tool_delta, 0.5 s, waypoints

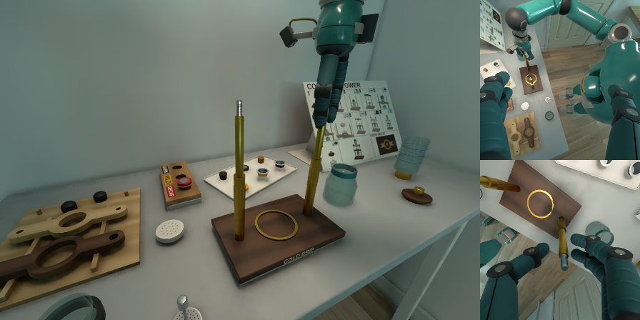R 137 64 326, 0 100 0, 47 0 88, 28, tips 0 -23 146, 12 22 147, -12 22 147. L -125 -328 164, 69 72 -6, 9 -17 -98, 126, tips 0 75 145, 12 -74 147, -12 -74 147. Base. Head -9 24. Camera 1053, 0 41 91, 100 0 0

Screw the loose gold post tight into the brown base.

R498502503503521492514t500493500i500507500m500507500 L500500500 B500500500
